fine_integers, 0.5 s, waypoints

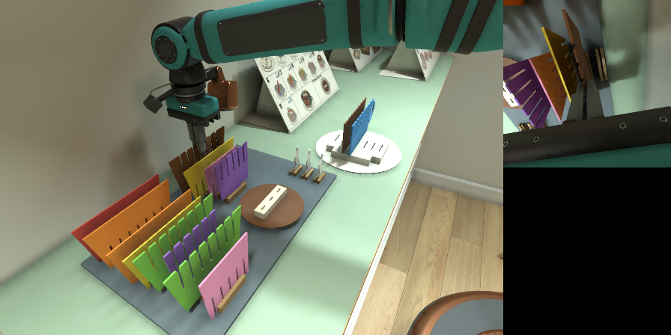R 834 -90 112, 0 0 -100, 97 -24 0, 2. Camera 502 420 462, 31 -76 -57, -94 -34 -5
83356,-9014,11234,24739,19362,-39,229

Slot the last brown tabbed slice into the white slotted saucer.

83390,-8988,16264,24747,19369,-52,9
